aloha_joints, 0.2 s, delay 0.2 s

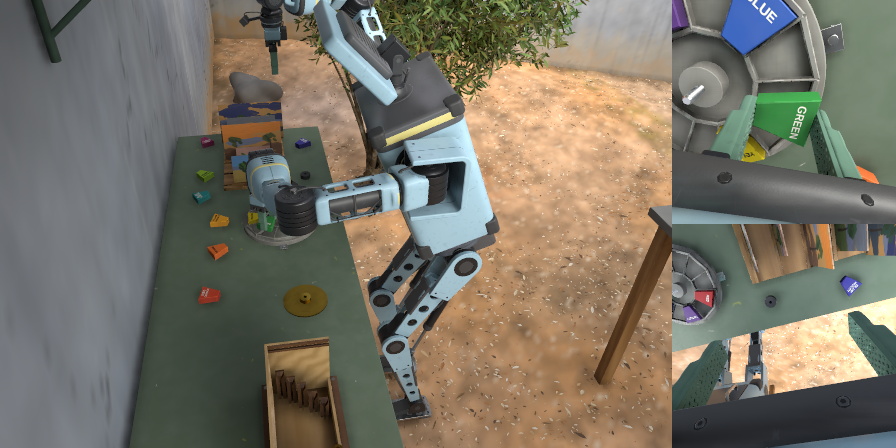R joints 10 134 33 96 135 -97 27, 406 -361 405, 0 0 -100, 0 -100 0, 110. L joints 110 16 -96 96 -93 83 52, 461 18 61, 0 -1 -100, 47 88 0, 49. Torso joints 445. Base. Camera 400 1376 1071, -8 -79 -61, -99 11 -1
[1.919, 0.280, -1.680, 1.676, -1.621, 1.449, 0.908, 0.44, 0.174, 2.345, 0.568, 1.681, 2.354, -1.694, 0.473, 1.00, 0.445, 0.000, 0.000, 0.000]

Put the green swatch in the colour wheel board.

[1.915, 0.278, -1.682, 1.674, -1.626, 1.444, 0.909, 0.34, 0.172, 2.345, 0.567, 1.682, 2.354, -1.692, 0.473, 1.00, 0.446, 0.000, 0.000, 0.000]
